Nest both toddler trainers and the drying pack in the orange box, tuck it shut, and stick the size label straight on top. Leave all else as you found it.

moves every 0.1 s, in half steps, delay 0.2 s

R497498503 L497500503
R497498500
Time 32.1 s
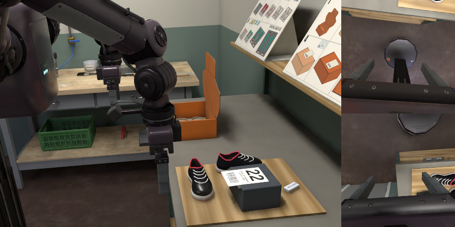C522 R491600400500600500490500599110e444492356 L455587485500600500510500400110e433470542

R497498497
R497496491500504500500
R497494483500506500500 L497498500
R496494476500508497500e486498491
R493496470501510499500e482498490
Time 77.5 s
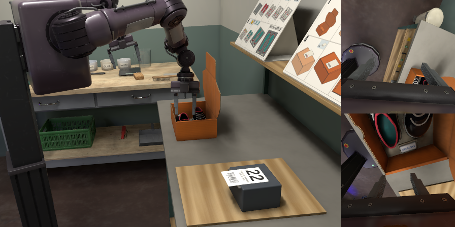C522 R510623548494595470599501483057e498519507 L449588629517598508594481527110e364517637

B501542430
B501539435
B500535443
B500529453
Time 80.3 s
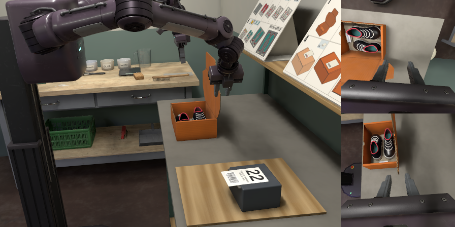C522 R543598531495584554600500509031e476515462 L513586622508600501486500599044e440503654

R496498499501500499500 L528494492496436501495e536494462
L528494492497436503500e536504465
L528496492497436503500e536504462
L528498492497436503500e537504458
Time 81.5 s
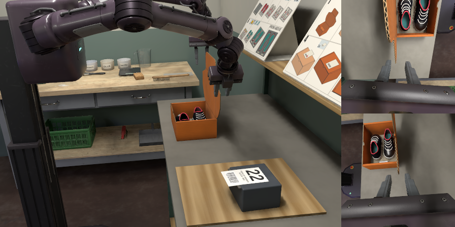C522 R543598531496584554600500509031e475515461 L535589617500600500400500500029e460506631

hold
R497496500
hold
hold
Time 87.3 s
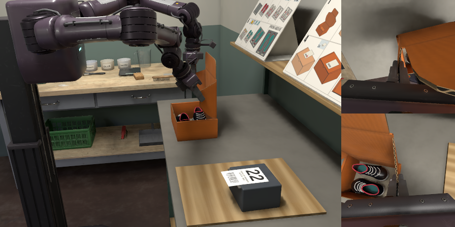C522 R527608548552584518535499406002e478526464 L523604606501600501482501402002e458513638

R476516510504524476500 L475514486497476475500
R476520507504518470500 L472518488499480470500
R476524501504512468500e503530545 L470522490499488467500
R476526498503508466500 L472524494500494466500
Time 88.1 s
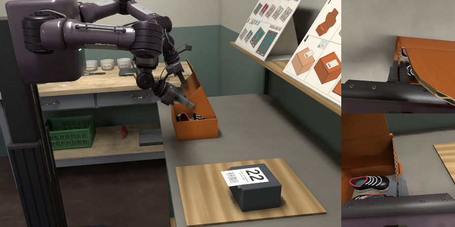C522 R518616551584553507507501400002e481539484 L514612602542590504510500400002e445520655

R490524496502502473500 L482524496500500475500
R490518496500502477500 L486520497500502480500
R494510497 L492512497500502489500e486520511
R499502496 Le493512504
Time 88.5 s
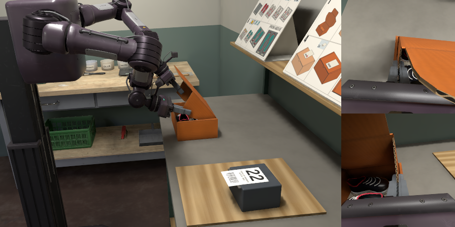C522 R515622551595531508508502400002e478550490 L510618601563577506511499401002e439527660

L497500497
R500500494500502500500
hold
R500498497
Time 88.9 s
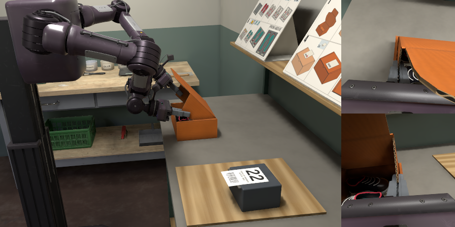C522 R515624551596526508508501400002e478552491 L509619602567574507510499401002e437530662

L497500497499500501515
hold
hold
hold
hold
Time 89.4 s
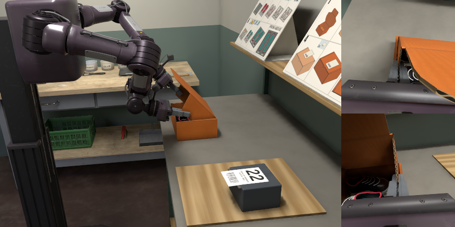C522 R515624551596526508508501400002e478552491 L509619601567574507510499401006e437530662

hold
L497494497
L486482497
L472466497501502501508
L460450494506506503500
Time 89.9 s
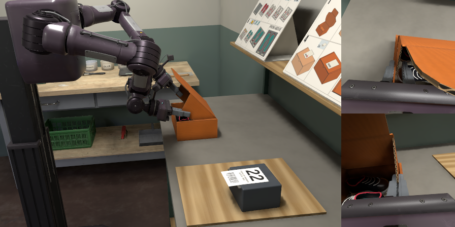C522 R515624551596527508508501400002e478552491 L509619601567574506510499401017e437530662

L455438491511514509525
L459434490520526517500e501458496
L468434493528538526531
L479436493531544528500
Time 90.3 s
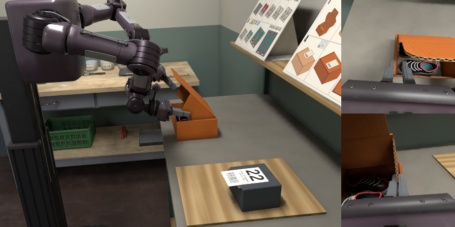C522 R515624551596527508508501400002e478552491 L501609600565576505504503400024e432526664

L487438490530548530515
L499442487527550530500
L509446483525550528512e527446468
L519450476522552528500e533436456
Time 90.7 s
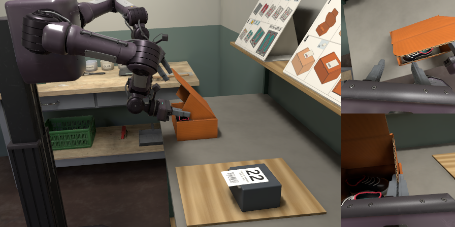C522 R515624551596527507507501400002e478552491 L496595599549587504470521407068e434516662

L526454472518554527512e530430448
L534462469515554527500e536440439
L543470466513554527503e549460432
L553484462510554527500e558478423
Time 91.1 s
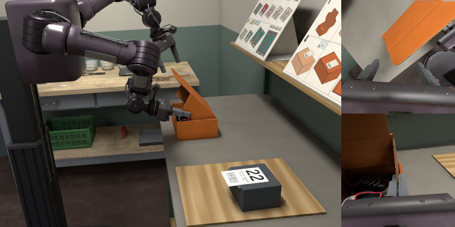C522 R515624551596527507507501400002e478553491 L500585595531595502431524432092e440503653

L560498458507554527500e564490411
L558518459503550523500e563504410
L550534465501542518500
L520540478500528511500
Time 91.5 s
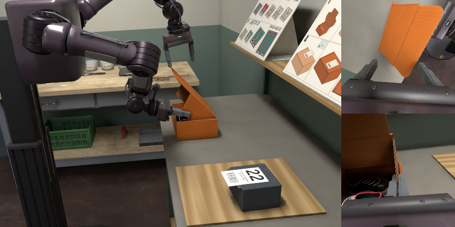C522 R515624551596527507507501400002e477553491 L512581587510599501406510468095e452496636

L490544487501516504500
L473546496
L467546498
L469550500499500499500
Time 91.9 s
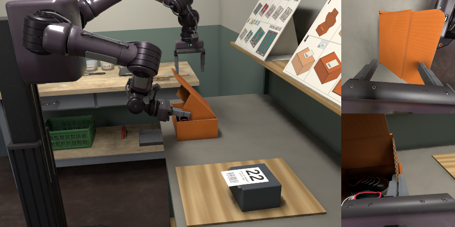C522 R515624551596526507507501400002e477553491 L517590582500600501400500491095e460500625

L473558498500500500495
L484558498
L497558500500500500489
L516554502e517528483
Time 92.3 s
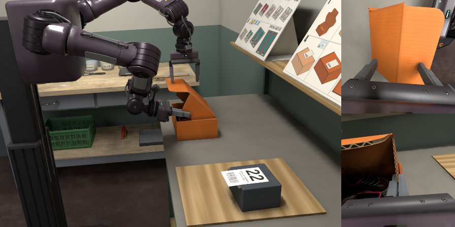C522 R515624551597525507507501400002e477554491 L512601581500600500400500492094e460505629

L532546504500498497497e520524472
L537534503
L534520503501500499494
L513508501
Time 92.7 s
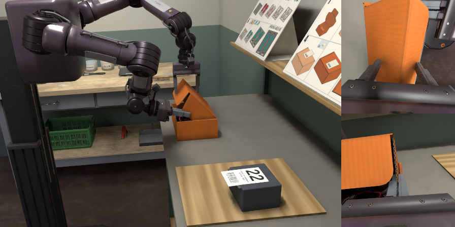C522 R515624551596526507507501400002e477553491 L515612581499600500400499491081e464510626

L492502500500500500495
L482498498499498501500
L482496498
L487498499501500501500
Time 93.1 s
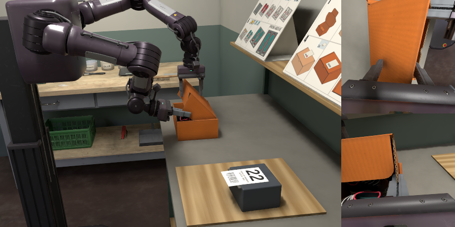C522 R515624551596526507507500400002e477553491 L518615582498600500400498492071e465513623

L492500500
hold
hold
R500498497500500500513
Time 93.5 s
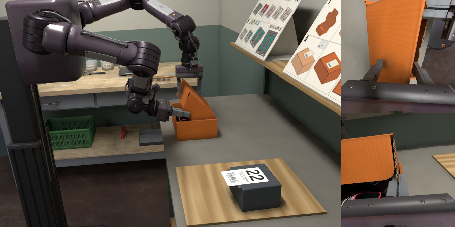C522 R515624551596527507507501400002e477553491 L517614582498600500400498491071e465512624

hold
hold
hold
hold
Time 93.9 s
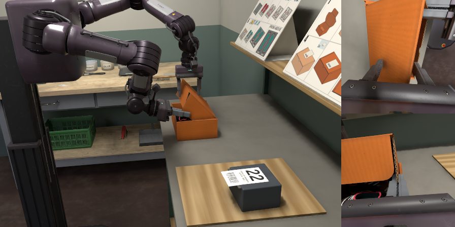C522 R515624551596526508508501400005e478553491 L516614582498600500400498491071e465512624

R489496500499500504500
R476494498499496513500
R462490496498494521500
R451486495496492527500
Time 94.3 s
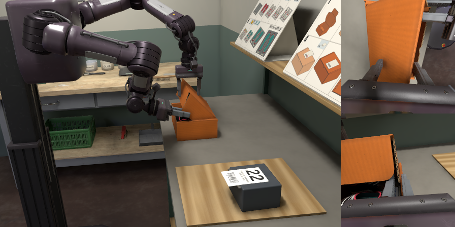C522 R514624551595529508508501400015e478553490 L516614582498600500400498491071e465512624

R451486495496492527500e502496448
R459488498498492521500e499492453
R475492486499494513500e502482467
R490494467e507464476
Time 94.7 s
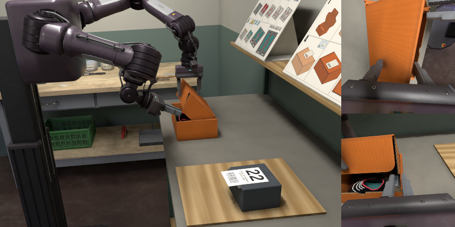C522 R505621550587547512514500401015e477553480 L516614582498600500400498491071e465512624

R502494445500500503500e514424483 L493506499500500494500
R509494424500500506505 L489514500500500486500
R525490422499502513500e510346496 L486520500502500479500
R543486432497502525500e489350469 L484524498503500475500
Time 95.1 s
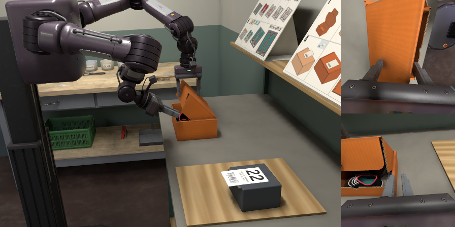C522 R504620541585552514516501401015e478546473 L516615582502600501400502491071e464512625

R553484445497500531504e471394433 L484526498502500473500
R554482452498500533500e461450409 L484528498502500473500
R548482458498500530500e462486413 L487528499503500475500e496524518
R536486468500498523500e472504438 L487526499502500476500
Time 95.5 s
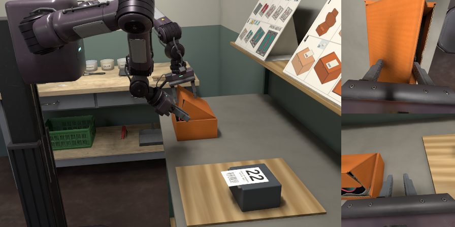C522 R514618526574566512515501401024e477517465 L513620581522598502403522492071e462513632

R520492480500500514500e483510463 L487520499500500489505
R507496493e496510487 L483512500499500513500
R500500500499500501503 L479508498497500531514
L479508498497500537500
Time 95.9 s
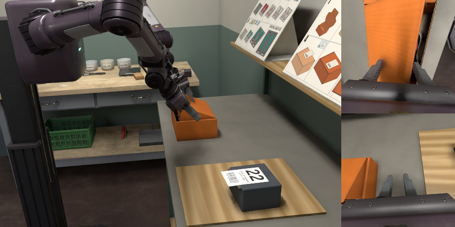C522 R521615520563577512515503401024e470516450 L511625581534594503406534492071e461517635

L479508498497500537521
L483508500497500534500
L487510499498500527500
L490516499500500514500
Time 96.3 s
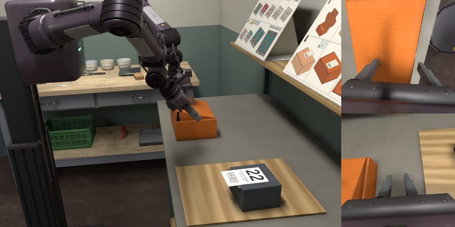C522 R521615520563577512515503401027e470516450 L507626581509600501401510491092e463518632

L492518500
L494518500
L496516501
R497498500
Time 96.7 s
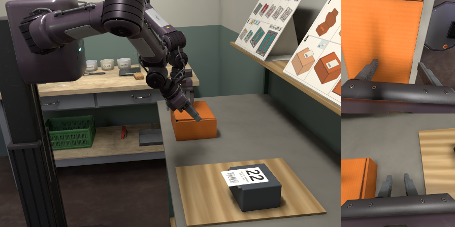C522 R521616520563577512515503401027e470516450 L506629581501600501400501491092e464520629

hold
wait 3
R500500503
hold
hold
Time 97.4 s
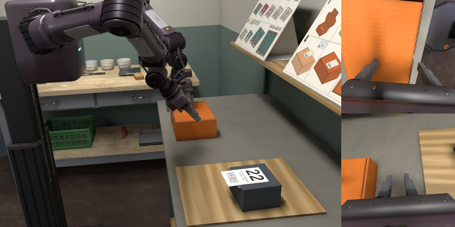C522 R521615520563577512515503401027e470516450 L506630581502600501400502491092e465521629

hold
R500500486504502499500e486516472 L496488504
R502500467510504499503e468528442 L497466511499500501500
R500498446517508500500e444542415 L503438523500500497500
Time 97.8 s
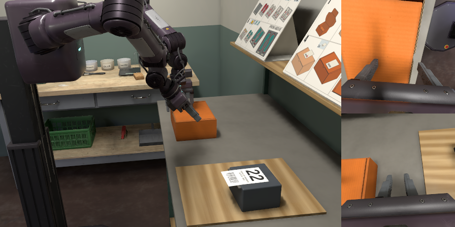C522 R521616520563577512515503401027e471516450 L506630581501600501400501491092e465521629

R500496429525510500506e417550396 L503420537501500493500
R503498412535514499500e386552393 L504410555501500490500
R505500402544516499506e373548406 L507408572501500487500e447450555
R508498400549518502500 L511408585500500486500e440456556
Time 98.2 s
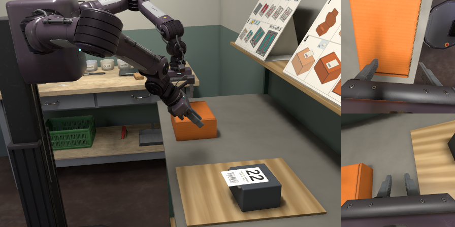C522 R522616507564575519507519402033e458525432 L507616587505600501400505491092e460514635

R509496401552520505503 L512414586500500486500e439466552
R506498407555518507500 L511422576500500489500
R506498410555516510503 L507432561500500492500
R506496410555516513500 L505448542503500494500
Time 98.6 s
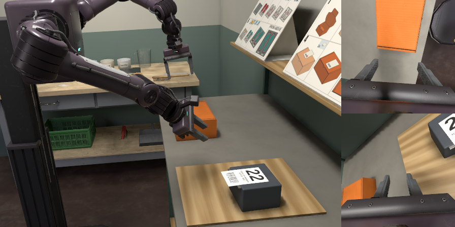C522 R524616484566565537493554416039e431532415 L509596605515599501402515491092e446504649

R505498408554514514500 L503464525503500497500
R506498404555512516500 L500480514
R505496402554510517500
R505496402549506519500
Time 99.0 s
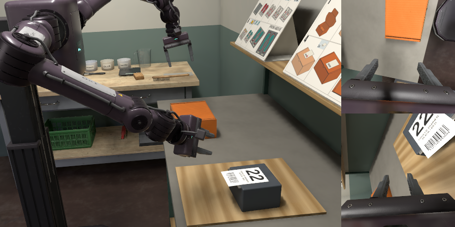C522 R526615463565553554477582448042e419533412 L510586613519598502402519492092e438502654

R505496402547504519503
R503496415535504516500
R500498429525502511500
R500496449517500509500
